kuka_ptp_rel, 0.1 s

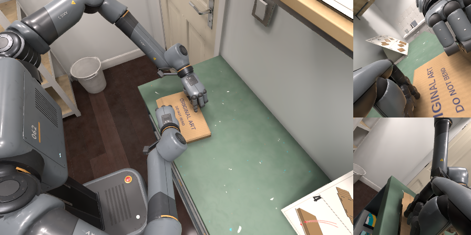R joints 60 61 -94 120 25 1 33, 444 47 43, 14 43 -89, 11 89 45, 0, tips 24 44 81, 24 48 124, 6 44 75, -13 40 67. L joints 91 54 -127 91 31 31 50, 580 48 41, 6 -32 -95, -16 93 -33, 0, tips 23 -44 81, 24 -50 125, 6 -44 75, -13 -40 67. Torso joints 654. Base. Camera 368 -411 756, 14 53 -84, 93 -36 -6

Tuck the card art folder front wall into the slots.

R: PTP_REL {A1 -0.40, A2 0.06, A3 0.14, A4 0.08, A5 -0.16, A6 -0.05, A7 -0.16}
